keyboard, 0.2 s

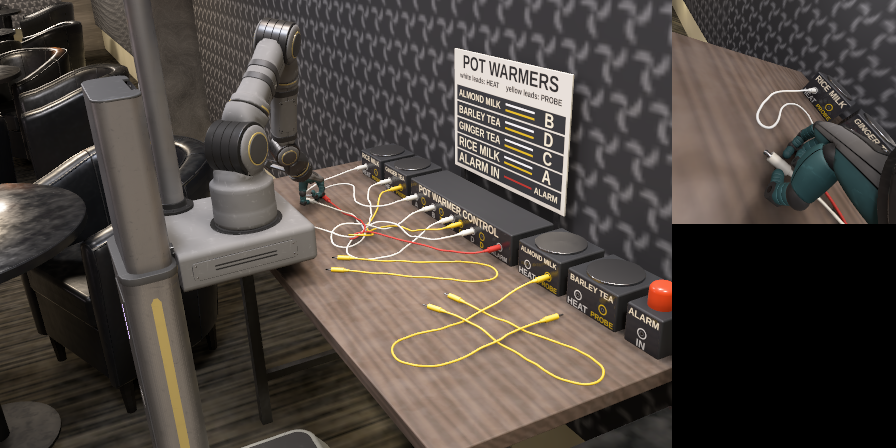R -114 694 1749, -8 99 7, 69 0 72, 10, tips 14 24 90, 14 55 92, 5 37 62. Base. Camera 1513, -3 40 92, 100 7 0

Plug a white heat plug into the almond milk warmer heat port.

> x6 thumb 0 1 0 index 1 -3 0
